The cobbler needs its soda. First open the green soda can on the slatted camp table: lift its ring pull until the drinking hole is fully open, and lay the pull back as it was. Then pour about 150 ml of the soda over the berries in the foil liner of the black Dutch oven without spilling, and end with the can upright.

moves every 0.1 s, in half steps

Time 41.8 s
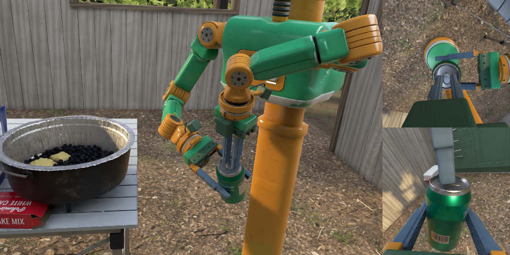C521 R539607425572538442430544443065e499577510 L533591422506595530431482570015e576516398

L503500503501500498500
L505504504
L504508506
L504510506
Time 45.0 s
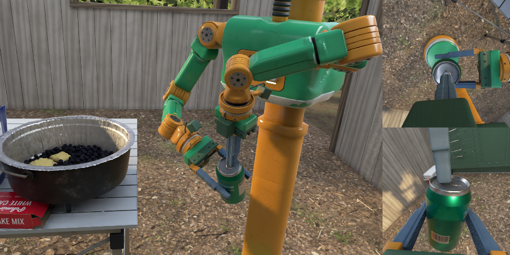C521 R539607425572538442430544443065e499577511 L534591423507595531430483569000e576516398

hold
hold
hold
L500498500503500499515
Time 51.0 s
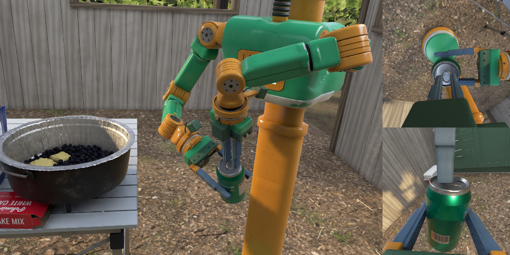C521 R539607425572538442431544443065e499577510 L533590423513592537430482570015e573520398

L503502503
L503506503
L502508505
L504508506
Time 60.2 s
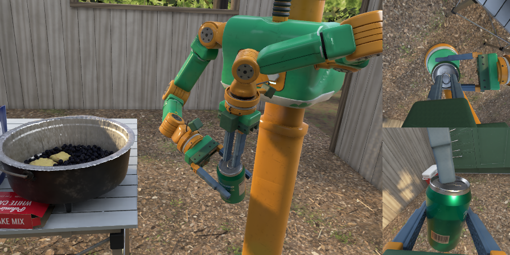C521 R539607425571538441430543443065e499577511 L533590422499597524430482569015e579514397

hold
hold
hold
L504500501
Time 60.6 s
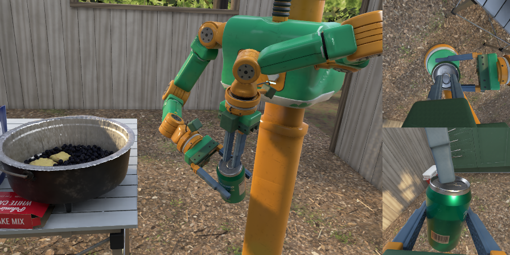C521 R539607425571538441430544444065e499577511 L533590422499597524430482569015e580514397

L506502502
L506504502
L505508504
L504508506
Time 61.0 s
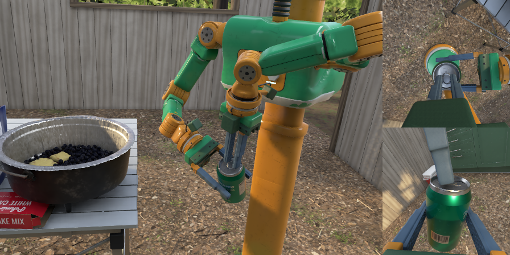C521 R539607425571538441430543444065e499577511 L533591422499597524430482569015e580515397

L502506505
hold
hold
hold
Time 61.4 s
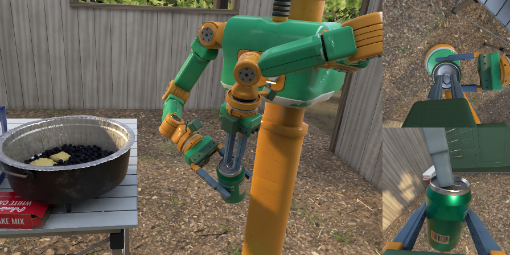C521 R539607425571538441430543444065e499577511 L533591423499597524430482569015e580515397

L503502503501498503500
L503502503505496504500
L504502501507496505500
L502502501
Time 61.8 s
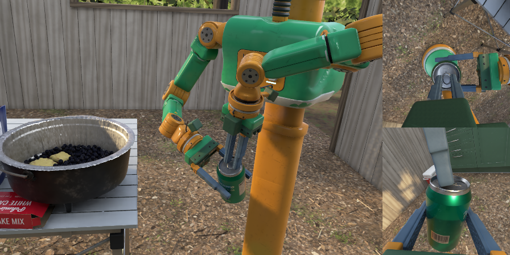C521 R539607425571538441430543443065e499577511 L534591423496597526429479568015e582515396

hold
hold
hold
L503502503495502496500
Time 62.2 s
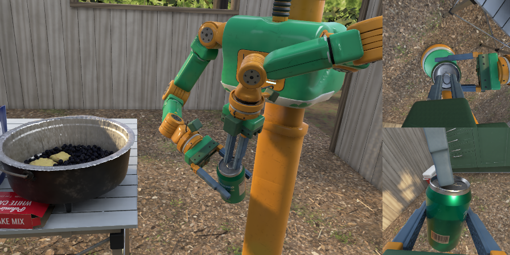C521 R539607425571539441430543444065e499577511 L534591423496596527429478567015e582516396

L503502503491506495500
L501502503490506492500
L501502503492506493500
hold
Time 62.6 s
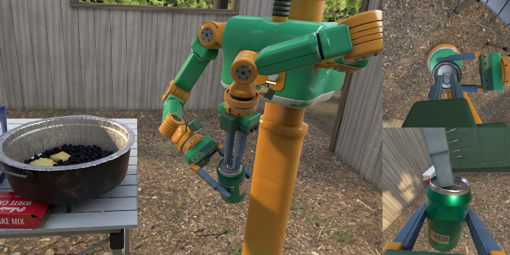C521 R539607425571538441430543444065e499577511 L533591423502598521431486571015e578514398

hold
hold
L501500503503498503500
L502496501506496507500
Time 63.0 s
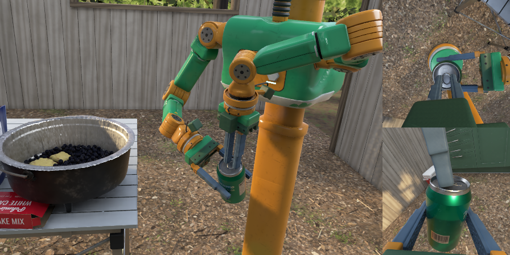C521 R539607425571538441430543444065e499577511 L533591423501598521431485571015e578514398

L504496501505496504500
L505498504
L504502506
L502506505
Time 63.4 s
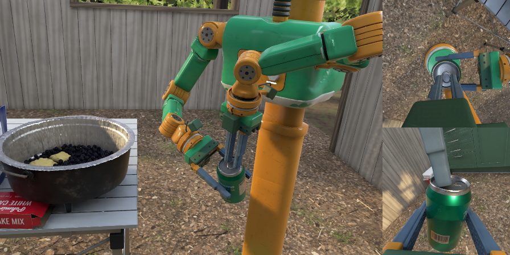C521 R539607425571538441430543444065e499577511 L534591423499597523430483569015e580514397

hold
L503504503
hold
hold
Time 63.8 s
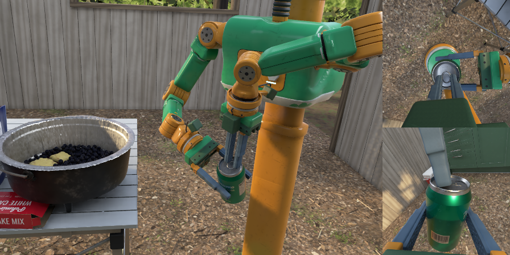C521 R539607425571538441430543443065e499577511 L534591423499597523430483569015e580515397

L503502503502500501485
hold
L501504503500500500500
hold
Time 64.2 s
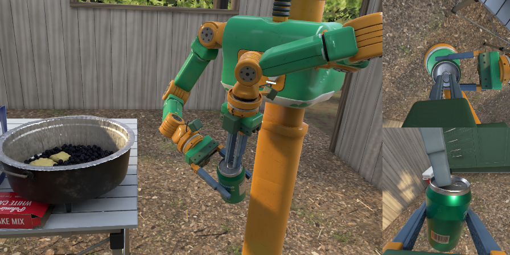C521 R539607425571539441430543444065e499577511 L534591423499597524430482569012e580515397

R500496500501500498500
hold
hold
L504500501
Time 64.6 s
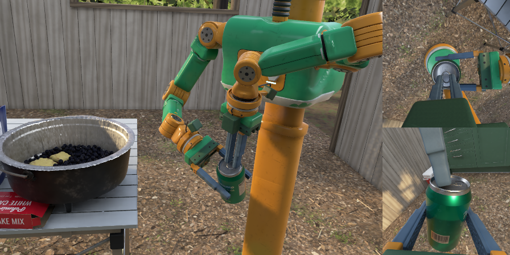C521 R539607425571538441430544444065e499577511 L534591423499597524430482569012e580515397

L502496501
R500498500497500501500 L502496501
R498502499494498504500
R498502499493498506500 L502498501
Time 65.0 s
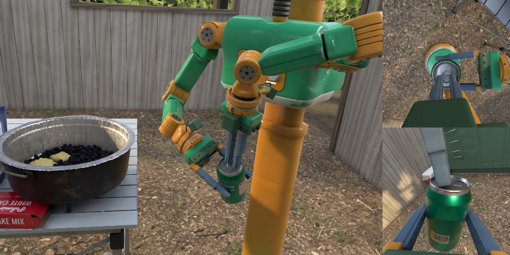C521 R539607424571538440429541443065e499577511 L534591423499597523430482569012e580515397

R498502499493498506500 L502496501
R498502499493498506500
R498502499493498506500
hold
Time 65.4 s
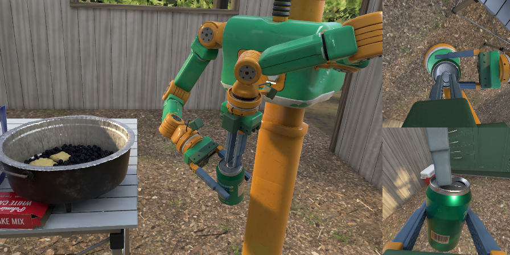C521 R538607424570539439428535440065e499577511 L534591423499597524430482569012e580515397

hold
R501502503
hold
hold
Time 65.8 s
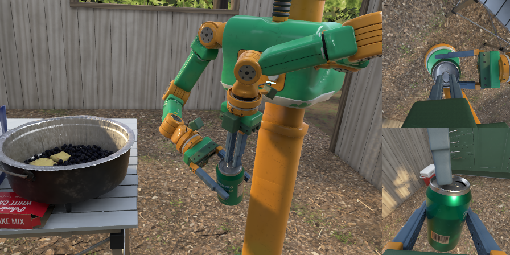C521 R538607424569539439428534440065e499577511 L534591423499597524430482569012e580515397

hold
R500500500497500503500 L502496501
R498500499494498504500
R498502499493498506500
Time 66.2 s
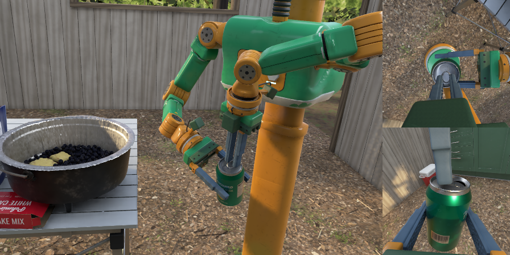C521 R538607423569539439428532439065e499577511 L534591423499597524430482569012e580515397

R498502499493498506500 L503496499
R498502499493498506500 L503494499
R498502499493498506500
R499502502496498505500
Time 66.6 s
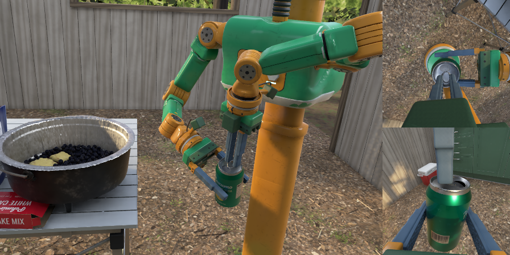C521 R537607423568539438427526437065e499577511 L534590423499597524430482569012e580514397

hold
R501502503
hold
hold
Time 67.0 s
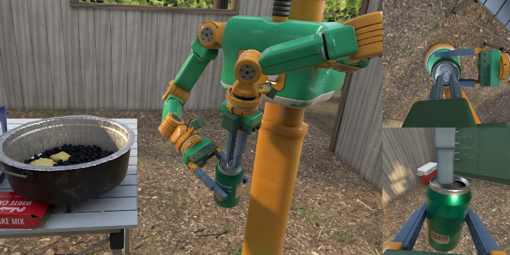C521 R537607423568540438427525436065e499577510 L534590423499597524430482569012e580514397

R501502503497500501500
R499502502497500503500
R499502502497498503500 L500494500
R500502500497498503500
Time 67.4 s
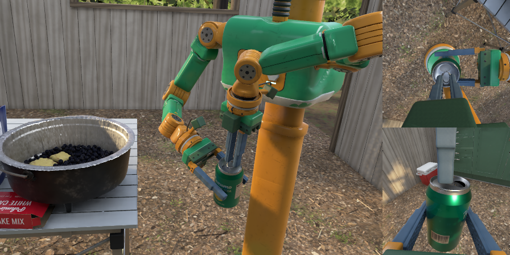C521 R536607422567539437427523436065e499577511 L534590423499597524430482569012e580514397

hold
hold
hold
R503502503499500504500
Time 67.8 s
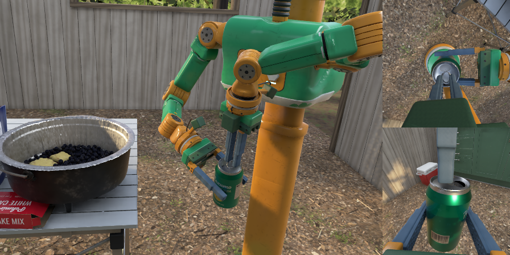C521 R536607422567539437427522435065e499577510 L534590423499597523430483569012e580514397

R501504503497498503500
R502504501496498505500
R500502500
hold
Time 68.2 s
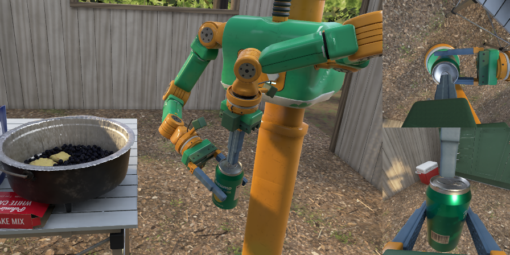C521 R536608422567540437427518434065e499577511 L533590423499597524430482569000e580514397

hold
hold
R500500500496498505500 L507498505503500497500
R497500497490498509500 L513496511504502495500
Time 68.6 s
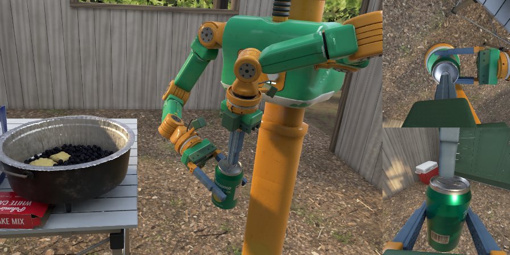C521 R536608422566540437427517434065e499577510 L534589423500597524430482569000e580514397

R495500496488498510500 L516498515507502494500
R495500496489498511500 L518500515507502494500
R497500497489496511500 L514502514507502494500
R497498497492496510500 L513502511505502493500
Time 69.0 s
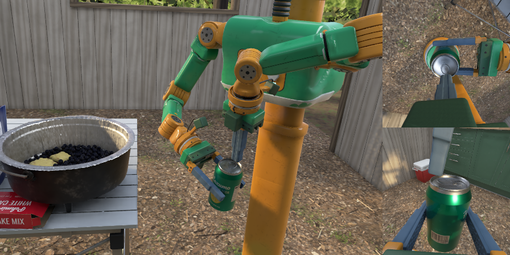C521 R535608421565540435427506431065e499577510 L537589426504596529430482569000e580515397

R499498497493498506500 L510502508
R498500499496500505500 L508502507503500497500
R500500500
hold
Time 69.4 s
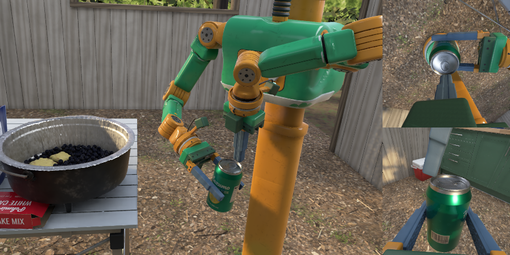C521 R534608420564540434428501431065e499577510 L538590427507595531430482569000e580516396

hold
L499504502
L499508504
L499508504
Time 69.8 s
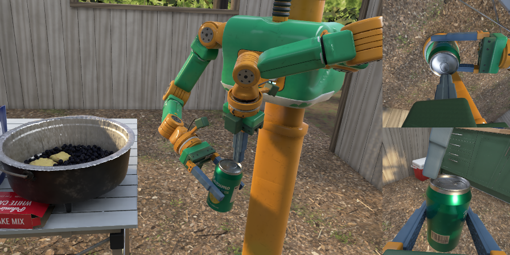C521 R534608420564540434428501431065e499577510 L538590427507595531430482569000e579516396

L501506503
L501506503
L502506501
hold
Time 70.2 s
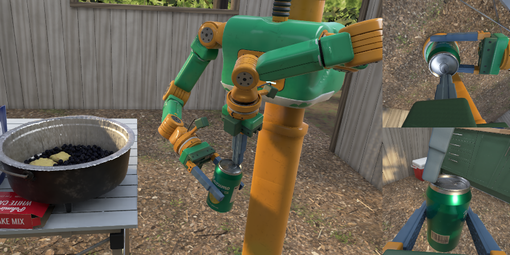C521 R534608420564540434428501431065e499577510 L537592427507595531430482569000e579517396

hold
hold
L500502500
L499502497
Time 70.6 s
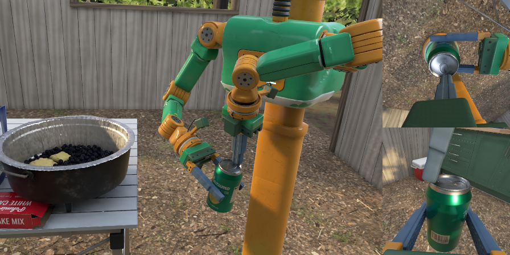C521 R534609420564540434428501431065e499577510 L537592427507595531430482569000e579517396

hold
L501502498
hold
hold
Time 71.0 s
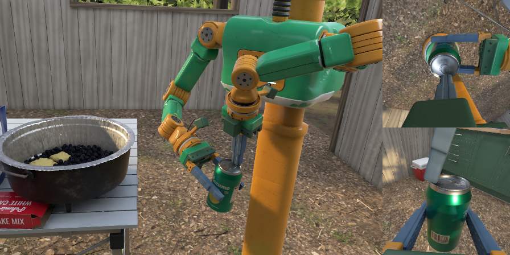C521 R534608420564540434428501431065e499577510 L537592427507595531430482569000e579517396

L500502500
L499502497
hold
hold
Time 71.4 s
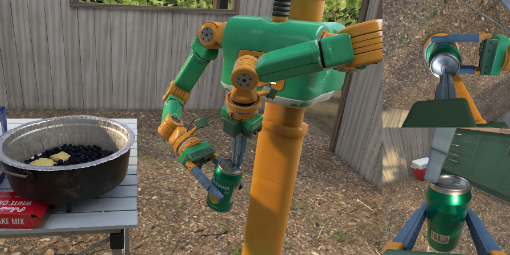C521 R534608420564540434428501431065e499577510 L537592426507595531430482569000e579517396

hold
L496500499
hold
L496502499
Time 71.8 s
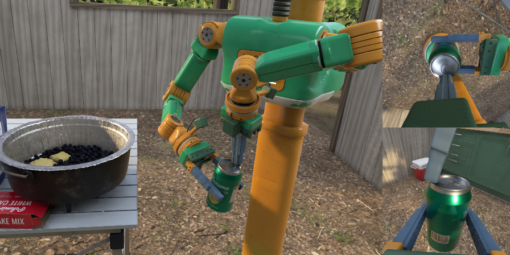C521 R534608420564540434427502431065e499577510 L537592426507595531430482569000e579518397

R505498504497498501500
hold
hold
L497500497
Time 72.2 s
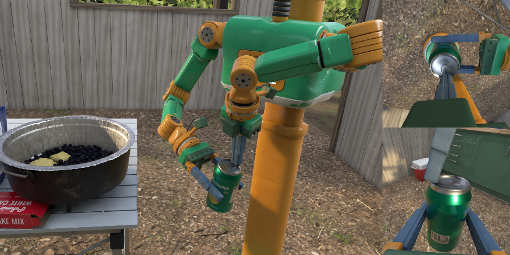C521 R534608420564540434428502431065e499577510 L537592426507595532430482569000e578518397

L495500496
L495500496
L495500496
hold
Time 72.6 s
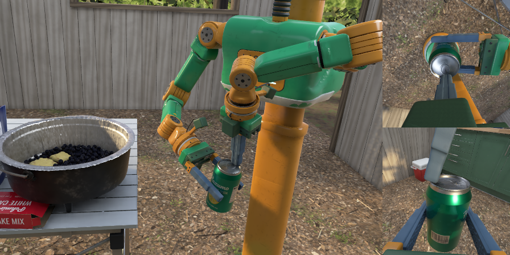C521 R534608420564540434427502431065e499577510 L537592426508594532430482569000e578518397

hold
R507498505499498502500 L497498497
R508500507500500500500
R508500507501500498500
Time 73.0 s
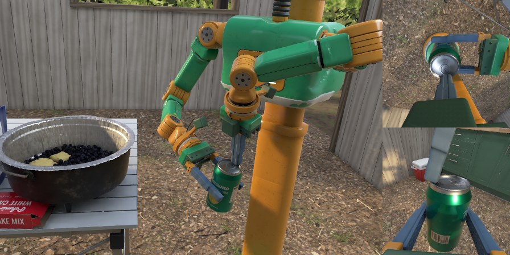C521 R534608420564540434427503431065e499577510 L536591426507595532430482569000e578518397

R504498506501500498500 L499500497
R501498503
R502500501
hold
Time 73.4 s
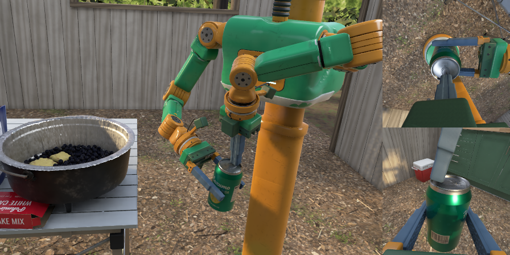C521 R534608421564540434427504431065e499577510 L536591425507595531430482569000e578518397

hold
hold
hold
L501498503
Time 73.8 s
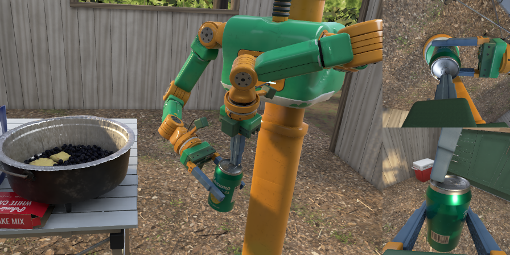C521 R535608421564540434427504431065e499577510 L536591425507595531430482569000e578517397

hold
hold
hold
R501498503503500499500
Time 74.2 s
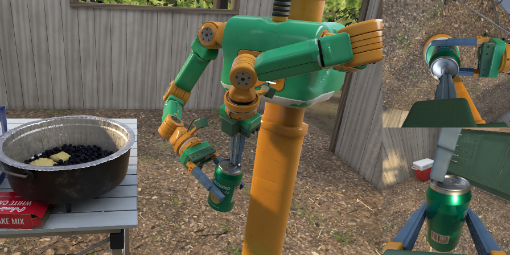C521 R535608421564540434427504431065e499577510 L536591426507595531430482569000e578517397

R503500503504500495500
R505500504504502495500
R505500504506502496500 L502498501
hold
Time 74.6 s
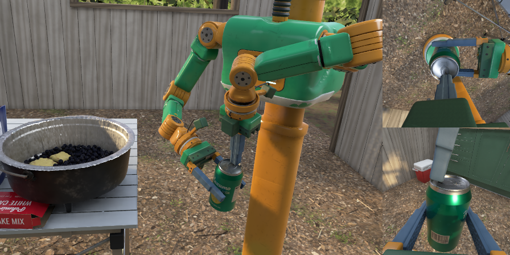C521 R535609421565540435427509432065e499577510 L536591426507595531430482569000e578517397

hold
hold
R503500503503500497500 L500496500493500506515
R504500506507502492500 L499494497487498512500
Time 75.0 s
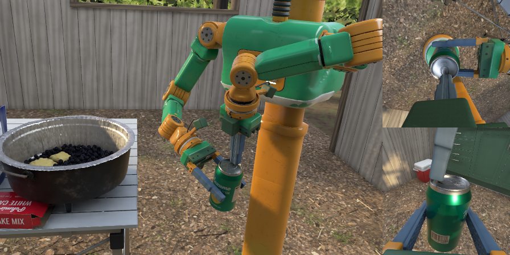C521 R535609421565540436427511432065e499577510 L536591425505595530430482569008e579517397

R507500509511504489500 L498496495483496517500
R507500509511504489500 L498498495482494519500
R508500507511502487500 L495500496481494521500e516472504
R508500507514502486500 L495500496479496522500
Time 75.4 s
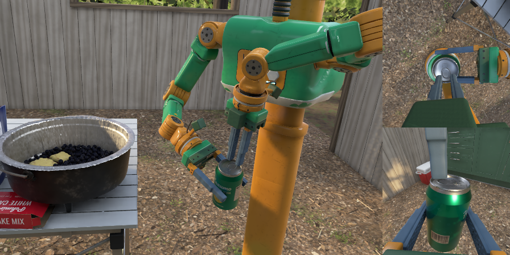C521 R536609423567539437427522435065e499577511 L535590424492598517430482569015e583512397

R509498510514504486500 L496500494479496522500
R509498510513504488500 L495498496479494522500
R509498510513504488500 L497498497479494522500
R508498507513502488500 L498500499480494520500
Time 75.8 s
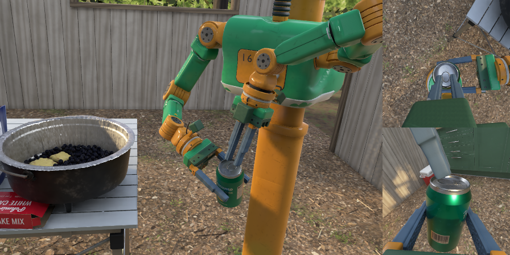C521 R538609424569539440428535440065e499577511 L534590423476597500430483569015e584506399

R508498507511502489500 L500500500483496517500
R505498504510502491500 L500498500488496515500
R503500503 L500498500493498508500
hold
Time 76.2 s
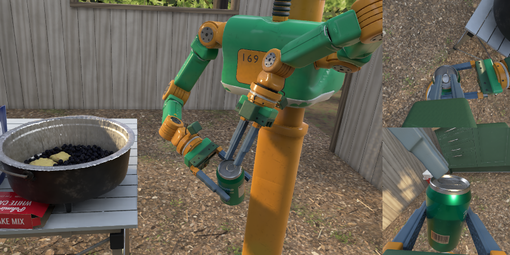C521 R539609425571539441430544444065e499577511 L534590423467594490430482569015e583506399

L501500503500500500500
R501498503
hold
L502502501
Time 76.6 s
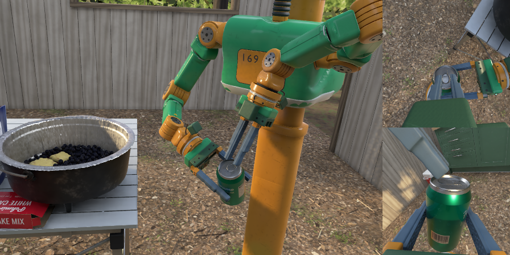C521 R539609425571539441430543443065e499577511 L533590423467594490430482569015e583506399

L503504499501500503500
L504506500503498503500e507502498
L504506500
L503504503
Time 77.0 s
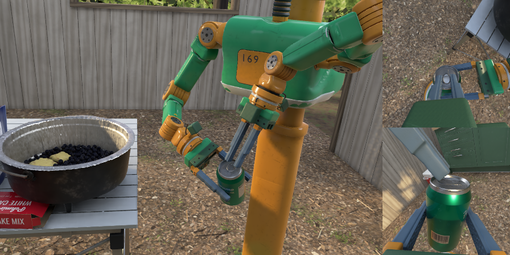C521 R539609425571539441430543443065e499577511 L534591423466593492430480568015e584507399

L501502503
hold
hold
hold
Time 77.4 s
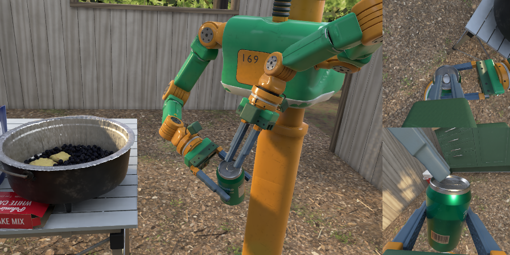C521 R539609425571539441430543443065e499577511 L534591423466594492430480568015e584507399

L503502503
L504506506
L504508506
L504508506
